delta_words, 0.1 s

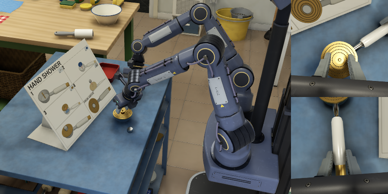R -48 1010 1408, -13 85 -51, -97 0 25, 26. L -88 977 1256, -28 89 36, 79 0 62, 35. Base. Camera 1030, 1 59 81, 100 -1 0

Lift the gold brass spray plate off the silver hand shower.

R down 1 tipaway 0 close 25 L down 5
